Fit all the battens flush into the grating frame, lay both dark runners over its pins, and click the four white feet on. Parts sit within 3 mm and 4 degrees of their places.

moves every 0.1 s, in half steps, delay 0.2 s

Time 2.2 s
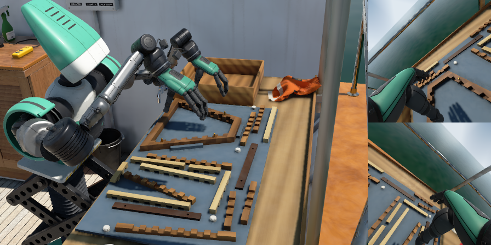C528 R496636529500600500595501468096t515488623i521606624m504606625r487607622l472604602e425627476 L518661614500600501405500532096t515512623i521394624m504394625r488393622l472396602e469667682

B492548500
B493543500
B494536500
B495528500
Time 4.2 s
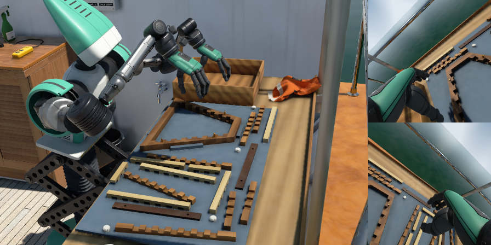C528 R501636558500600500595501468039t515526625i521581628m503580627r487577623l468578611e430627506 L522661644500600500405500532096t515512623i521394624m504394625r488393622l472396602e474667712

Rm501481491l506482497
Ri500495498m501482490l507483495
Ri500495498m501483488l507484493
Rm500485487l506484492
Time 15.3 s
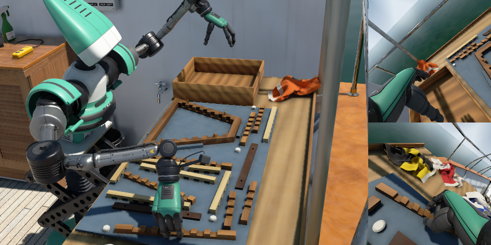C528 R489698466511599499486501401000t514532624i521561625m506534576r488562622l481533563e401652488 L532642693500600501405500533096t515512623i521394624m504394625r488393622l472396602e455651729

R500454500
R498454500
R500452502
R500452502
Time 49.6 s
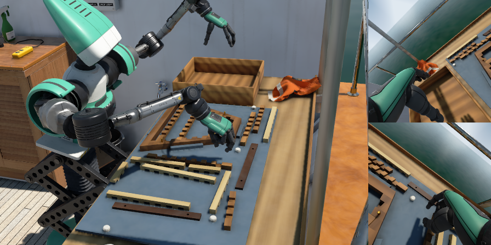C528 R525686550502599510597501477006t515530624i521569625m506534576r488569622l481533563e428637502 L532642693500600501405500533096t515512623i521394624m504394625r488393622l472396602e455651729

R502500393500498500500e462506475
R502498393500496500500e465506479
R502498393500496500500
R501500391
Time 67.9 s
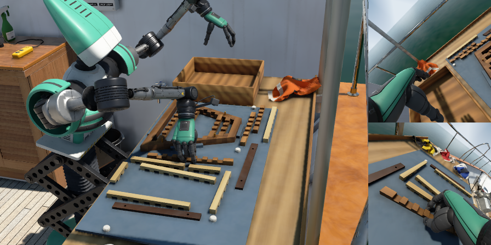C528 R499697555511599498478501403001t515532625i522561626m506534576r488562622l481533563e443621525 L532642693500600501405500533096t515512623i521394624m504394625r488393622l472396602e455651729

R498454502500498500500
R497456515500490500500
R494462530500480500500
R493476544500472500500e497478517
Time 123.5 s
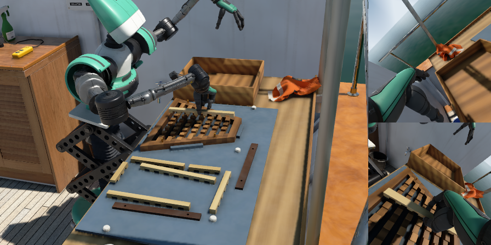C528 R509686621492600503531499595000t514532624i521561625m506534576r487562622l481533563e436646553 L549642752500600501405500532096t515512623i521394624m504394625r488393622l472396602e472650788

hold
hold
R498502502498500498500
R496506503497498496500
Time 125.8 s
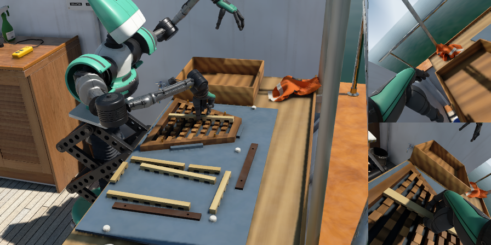C528 R508691622494600500530501595008t515528624i520569624m506534576r487571622l481533563e436648553 L550642752500600501405500532096t515512623i521394624m504394625r488393622l472396602e472650788

Rt499504500i501497501r501495500
hold
hold
Rt500501500r500499500
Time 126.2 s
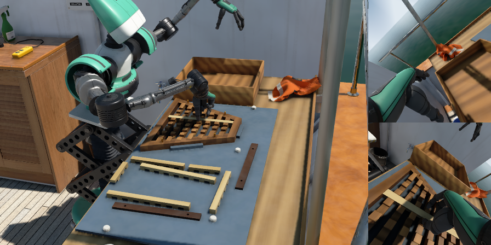C528 R508691622494600500530501595008t515529624i521570625m506534576r487570622l481533563e436648553 L550642752500600501405500532096t515512623i521394624m504394625r488393622l472396602e472650788

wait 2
R500486500
R501474494
R499472467
R499480437500498502500e479492490
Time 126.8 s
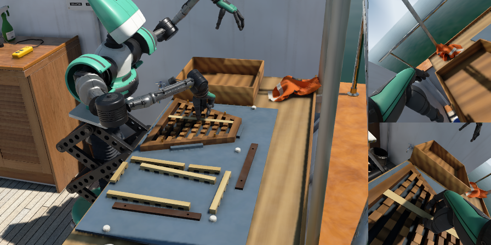C528 R508689622494600501530501595007t515530624i521569625m506534576r488569621l481533563e436647553 L550642752500600501405500532096t515512623i521394624m504394625r488393622l472396602e472650788

R500490414e473496487
R500498404503498504500e471502488
R499500398
R499500398501498504500
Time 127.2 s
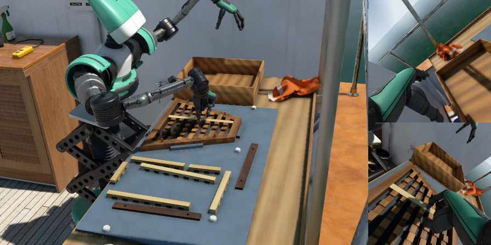C528 R508686607493600501529501596007t515530624i521569625m506534576r488569621l481533563e430646550 L550642752500600501405500532096t515512623i521394624m504394625r488393622l472396602e472651788

R499500400
R501498400501498504500
R501500398e500496500
R501500400501498504500
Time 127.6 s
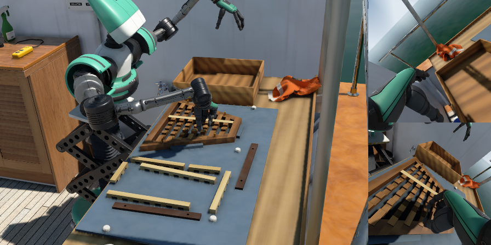C528 R508686585491600502528500596007t515530624i521569625m506534576r488569621l481533563e427648549 L549642752500600501405500532096t515512623i521394624m504394625r488393622l472396602e472650788

R501498400
R501498400500498502500
R499498400500498502500
R500500402499498504500
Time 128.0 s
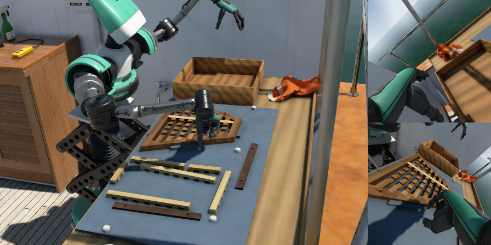C528 R509686563489599504527499596007t515530624i521569625m506534576r488569621l481533563e430648550 L550642752500600501405500532096t515512623i521394624m504394625r488393622l472396602e472651788

R502504412499498504500
R503508426
R502516451
R501526475
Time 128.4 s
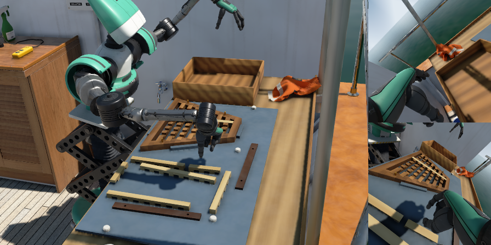C528 R509687543487599505525498597007t515530624i521569625m506534576r488569621l481533563e442647556 L549642752500600501405500532096t515512623i521394624m504394625r488393622l472396602e472651788

R500522492498498502500
hold
hold
hold
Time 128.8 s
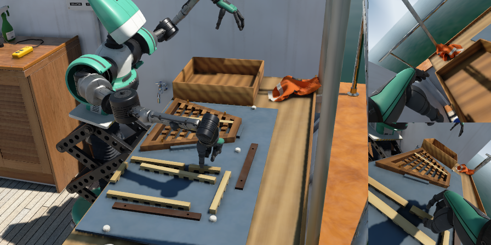C528 R509691538487599505525499597007t515530624i521569625m506534576r488569621l481533563e447648560 L549642752500600501405500532096t515512623i521394624m504394625r488393622l472396602e472651788

R501512504500500498500
R501524506499498496500
R501528504
R500524502
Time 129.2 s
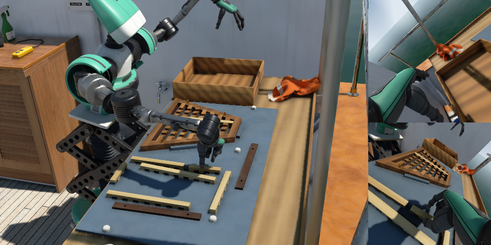C528 R509693539487599504524499597007t515530624i521569625m506534576r488569621l481533563e445649559 L550642752500600501405500532096t515512623i521394624m504394625r488393622l472396602e472651788

R500514500
hold
hold
Rt500503500i500493500r500492500
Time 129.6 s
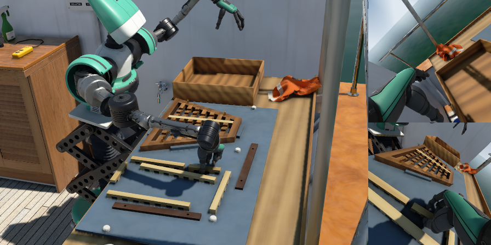C528 R509697539488599504524499597007t515530624i521569625m506534576r488569621l481533563e445651558 L550642752500600501405500532096t515512623i521394624m504394625r488393622l472396602e472651788

Ri500492500
hold
Ri500496500
Rt500502499i500495499
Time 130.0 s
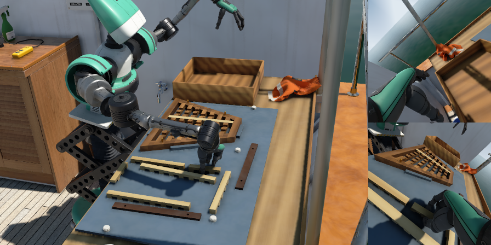C528 R509697539488599504524499597002t515532625i521563626m506534576r488562622l481533563e445651558 L550642752500600501405500532096t515512623i521394624m504394625r488393622l472396602e472651788

Rt500504499i500494499
Rt500505499
Rt500507498
Rt500509498i500495498
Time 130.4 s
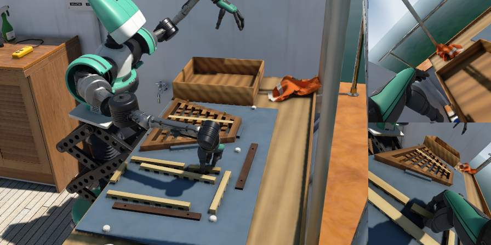C528 R509697539488599504524499597001t515531625i521560626m506534576r488562622l481533563e445651558 L550642752500600501405500532096t515512623i521394624m504394625r488393622l472396602e472651788

Rt500510498i500496498
hold
hold
R500482500
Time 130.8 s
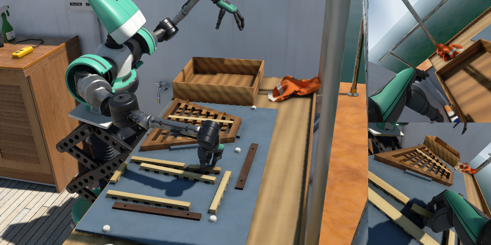C528 R509697539488599504524499597000t515533625i521561625m506534576r488562622l481533563e445651558 L550642752500600501405500532096t515512623i521394624m504394625r488393622l472396602e472651788

R500466500e502478502
R500456500
R499454504
R498454519
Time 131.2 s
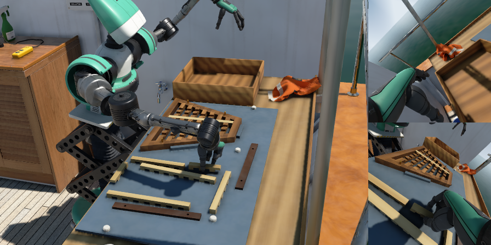C528 R509692539488599504524499597000t515533625i521562625m506534576r487563622l481533563e445647559 L550642752500600501405500532096t515512623i521394624m504394625r488393622l472396602e472651788

R495458536
R491474563
R488490588500502498500
R485498601e432504469
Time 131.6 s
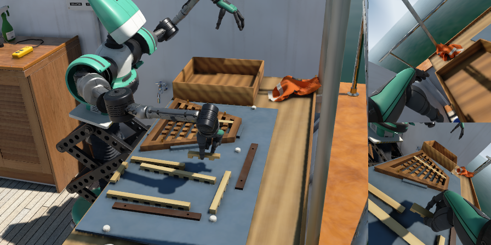C528 R509683544488599503524500597000t515533625i521562625m506534576r487563622l481533563e437645554 L550642752500600501405500532096t515512623i521394624m504394625r488393622l472396602e472651788

R483500606502502498500
R486500607
R486500607
R486500607502502498500
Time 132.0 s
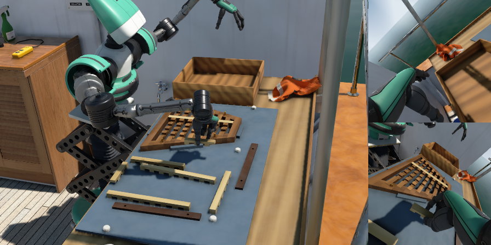C528 R505683566489599503525500597000t515533625i521562625m506534576r487563622l481533563e426646549 L549642752500600501405500532096t515512623i521394624m504394625r488393622l472396602e472651788

R486500607e487498497
R485500605e494494499
R486500607502500498500e504496501 Le504504497
R488502607e509498502
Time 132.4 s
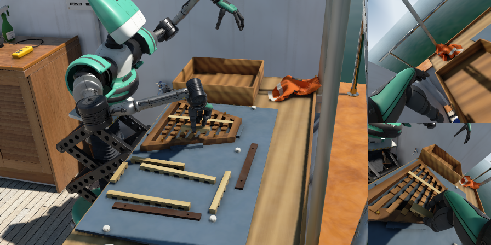C528 R502683589490599503525500597000t515533625i521562625m506534576r487563622l481533563e423646548 L549642752500600501405500532096t515512623i521394624m504394625r488393622l472396602e472650788

R488500607502502498500
R487498605
R485498605
R485498605500502498500e538486516
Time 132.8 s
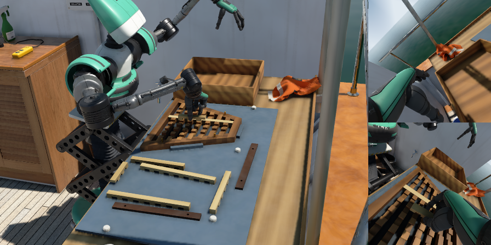C528 R499683612491600503526500597000t515533625i521562625m506534576r487563622l481533563e427646549 L550642752500600501405500532096t515512623i521394624m504394625r488393622l472396602e473651788

R485500605
R488500597
R490504586502500498500
R492516557
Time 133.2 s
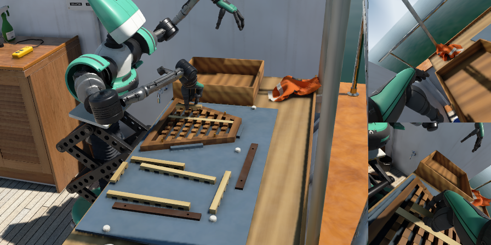C528 R496683634492600502527500596000t515533625i521562625m506534576r487563622l481533563e436643553 L549642752500600501405500532096t515512623i521394624m504394625r488393622l472396602e472651788

R495528526
R497522507
hold
hold
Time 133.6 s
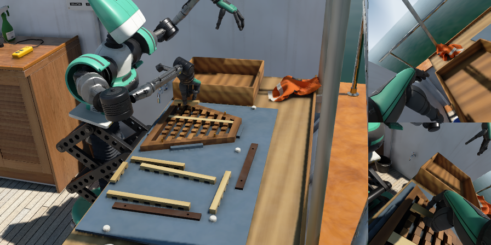C528 R494687645492600503527499596000t515533625i521562625m506534576r487563622l481533563e440645555 L550642752500600501405500532096t515512623i521394624m504394625r488393622l472396602e472651788

hold
R500504500e500492500
R500510498498502498500e498494498
R500512498
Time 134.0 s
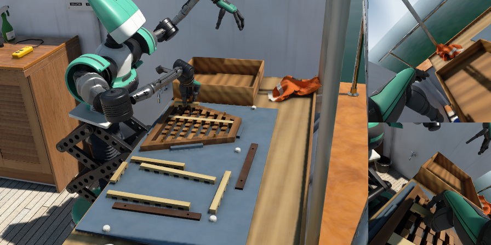C528 R494688645493600503527499596000t515533625i521562625m506534576r487563622l481533563e440644555 L549642752500600501405500532096t515512623i521394624m504394625r488393622l472396602e473651788

R498510500
R498510500498500500500
R498508498
R500506500
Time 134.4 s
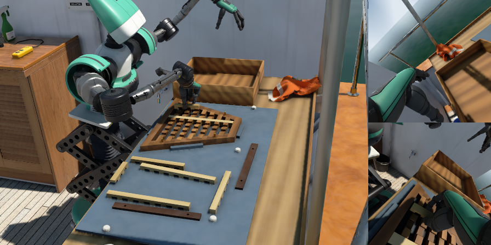C528 R494690645493600502528500596000t515533625i521562625m506534576r487563622l481533563e440644555 L549642752500600501405500532096t515512623i521394624m504394625r488393622l472396602e473651788

R500504502
R500504500
R498504498
R498506500
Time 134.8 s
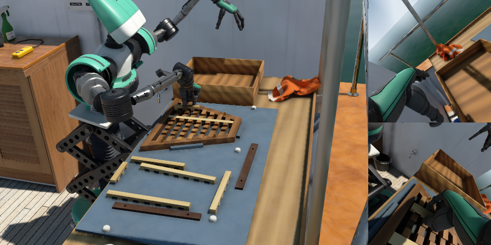C528 R494691645493600501528501596000t515533625i521562625m506534576r487563622l481533563e440645555 L549642752500600501405500532096t515512623i521394624m504394625r488393622l472396602e473651788

hold
hold
Rt501495500i500507500r500506500
Rt501491499i500511499r500510500
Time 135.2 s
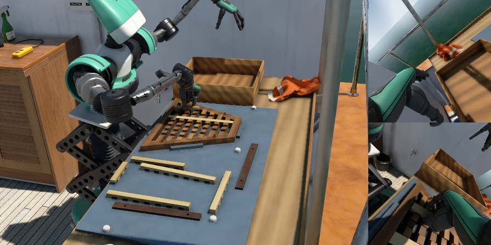C528 R494692645493600501528501596000t515533625i521562625m506534576r487563622l481533563e440645555 L549642752500600501405500532096t515512623i521394624m504394625r488393622l472396602e473651788

Rt501488499r500510500
R500500500t500492500i500505500r500502500
Rt500502501i500499501r500498500
Rt499506501i500497501r500497500
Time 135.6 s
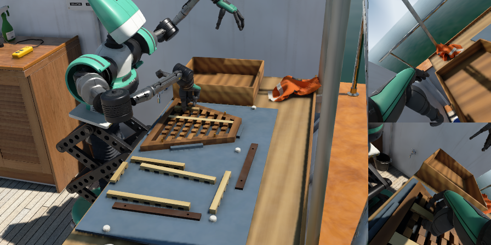C528 R494692645493600501528501596016t516523624i521572625m506534576r487572622l481533563e440645555 L550642752500600501405500532096t515512623i521394624m504394625r488393622l472396602e473651788

R500500500t500507500i500496500r500498500
Rt499511499
Rt499515497
Rt499519496
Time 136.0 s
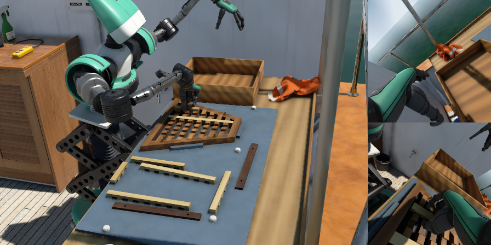C528 R494692644493600501528501596011t515525625i521569625m506534576r487569622l481533563e440645555 L549642752500600501405500532096t515512623i521394624m504394625r488393622l472396602e473651788

Rt499520494
Rt500521493
Rt501501499
Rt501493501
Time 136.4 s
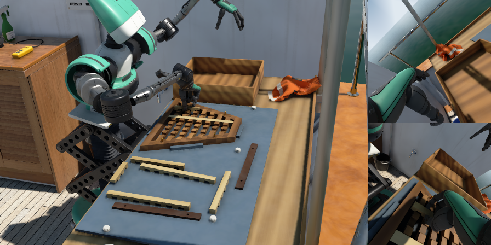C528 R494692644493600501528501596000t514539623i521569625m506534576r487569622l481533563e440645555 L549642752500600501405500532096t515512623i521394624m504394625r488393622l472396602e473651788

R505494503502500500500t502485502
R513482501504500499500t502480503
R528480498508500498500t500493501
R550490494512498498500t499503500
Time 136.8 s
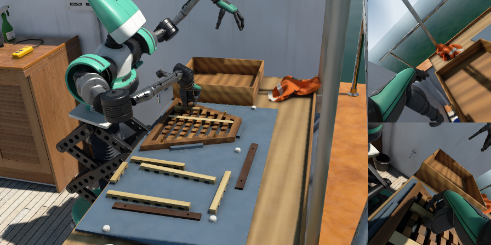C528 R495691645493600503528499596012t516525625i521568625m506534576r487569622l481533563e440645555 L550642752500600501405500532096t515512623i521394624m504394625r488393622l472396602e473651788

R564498493516498499500t499508499
R566502494518498498500t499506499e524520515
R552508495514498497500t500503500
R530516498508500498500t500503500
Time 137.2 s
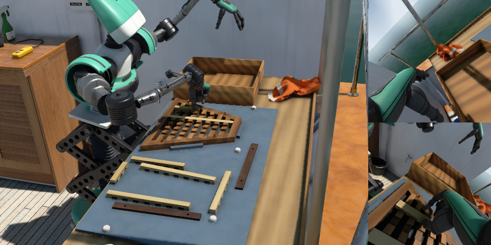C528 R508689644494599514526488596008t515528624i521568625m506534576r487569622l481533563e444649558 L550642752500600501405500532096t515512623i521394624m504394625r488393622l472396602e473651788

R510518500t499506500
R500508502t500502500
R495502503t499500500
R492500502
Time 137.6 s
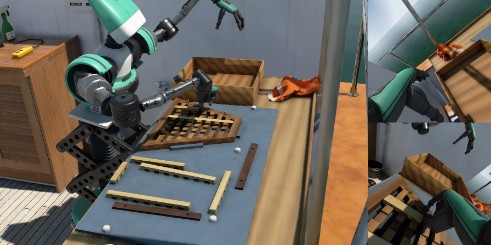C528 R512692644495598517526485595005t515532625i521568625m506534576r487569622l481533563e446651559 L550642752500600501405500532096t515512623i521394624m504394625r488393622l472396602e473651788

R492500502t500499500
R492500502t500499500
R496498501
R504498497
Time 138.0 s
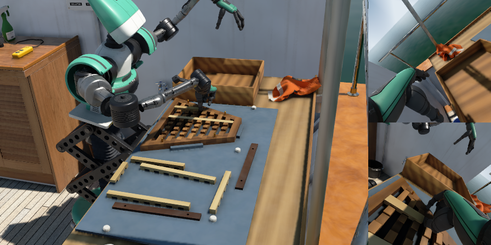C528 R510692645495598517526485595006t515531625i521568625m506534576r487569622l481533563e445651558 L549642752500600501405500532096t515512623i521394624m504394625r488393622l472396602e473651788

R508498498
hold
hold
hold
